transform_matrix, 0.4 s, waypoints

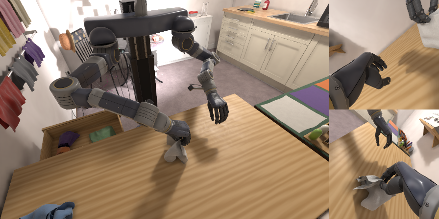R 522 -29 906, 1 5 -100, 8 100 5, 2, tips 16 40 123, 21 57 125, 4 57 125, -13 53 121, -27 55 109. L 470 208 872, 42 -7 -90, -90 13 -43, 29, tips 15 -25 124, 21 -69 125, 4 -69 125, -13 -69 122, -28 -71 110. Base. Camera 879 -232 1449, -69 27 -67, 39 92 -3
right matrix: -0.997 0.077 0.005 0.522 0.077 0.996 0.054 -0.029 -0.001 0.054 -0.999 0.906; gripper: 0.002; thumb: 0.016 0.040 0.123; index: 0.021 0.057 0.125; middle: 0.004 0.057 0.125; ring: -0.013 0.053 0.121; little: -0.027 0.055 0.109
left matrix: -0.149 -0.895 0.420 0.470 -0.989 0.132 -0.068 0.208 0.006 -0.426 -0.905 0.872; gripper: 0.029; thumb: 0.015 -0.025 0.124; index: 0.021 -0.069 0.125; middle: 0.004 -0.069 0.125; ring: -0.013 -0.069 0.122; little: -0.028 -0.071 0.110
base: 0.000 0.000 0.000

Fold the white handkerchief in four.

right matrix: -0.997 0.077 0.007 0.535 0.077 0.995 0.058 0.005 -0.003 0.058 -0.998 0.880; gripper: 0.000; thumb: 0.016 0.046 0.121; index: 0.021 0.053 0.123; middle: 0.004 0.057 0.124
left matrix: -0.146 -0.894 0.423 0.470 -0.989 0.129 -0.067 0.208 0.005 -0.428 -0.904 0.872; index: 0.021 -0.068 0.125; middle: 0.004 -0.068 0.125; ring: -0.013 -0.068 0.122
